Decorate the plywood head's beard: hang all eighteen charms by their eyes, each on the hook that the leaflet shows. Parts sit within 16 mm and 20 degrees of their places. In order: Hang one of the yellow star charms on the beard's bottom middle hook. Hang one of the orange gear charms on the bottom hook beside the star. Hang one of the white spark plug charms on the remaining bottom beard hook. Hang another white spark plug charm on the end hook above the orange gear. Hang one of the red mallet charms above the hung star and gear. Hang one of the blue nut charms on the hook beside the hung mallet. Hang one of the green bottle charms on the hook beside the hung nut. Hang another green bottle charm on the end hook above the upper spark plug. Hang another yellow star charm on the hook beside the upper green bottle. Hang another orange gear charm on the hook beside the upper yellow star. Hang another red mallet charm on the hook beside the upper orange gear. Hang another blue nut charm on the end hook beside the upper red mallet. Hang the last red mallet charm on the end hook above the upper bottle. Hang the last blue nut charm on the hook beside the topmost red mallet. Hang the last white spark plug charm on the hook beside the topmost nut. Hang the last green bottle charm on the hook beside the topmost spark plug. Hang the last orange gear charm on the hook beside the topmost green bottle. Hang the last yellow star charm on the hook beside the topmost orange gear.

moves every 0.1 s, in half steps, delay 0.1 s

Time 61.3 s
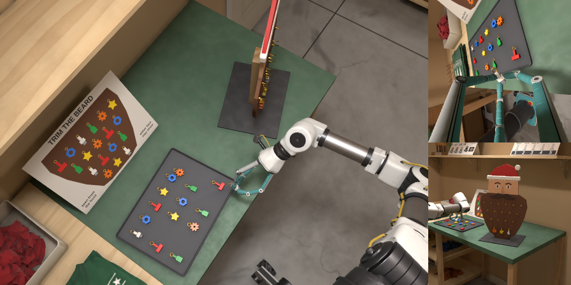C567 R511824348434568469571570502015t500488698i515508699m490507699e638771325

R598490592519504518500
R596492597522504518500
R592492601525504518500
R589492603526504517500
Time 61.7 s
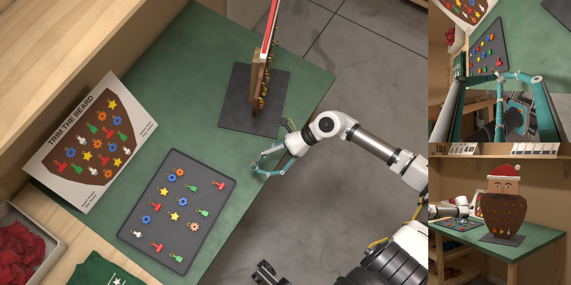C567 R528822365426563478563577509015t500488698i515508699m490507699e646768319

R578490607530506518500
R570490612532506520500t501505499i488491495
R554492616536508522500
R538490622541510522500
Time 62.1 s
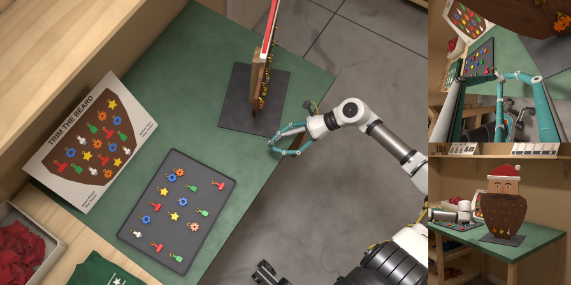C567 R542820388417556493553582523015t500487699i515508699m490507699e646772316

R520490617544512522500
R505488606542514519500
R495490586536512516500
R491490562528512510500
